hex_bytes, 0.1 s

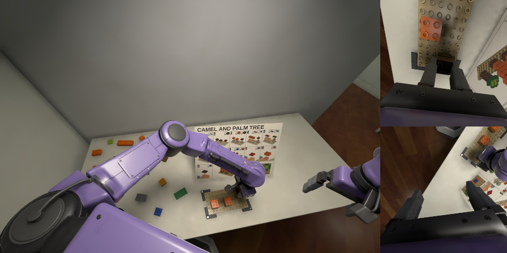R 394 451 115, 0 100 0, -81 0 59, 94. L 233 730 218, 0 100 0, -17 0 98, 31. Base. Camera 1537, 0 76 65, 100 0 0

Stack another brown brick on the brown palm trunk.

8008008008008008000008007FE819800800800C74800800800
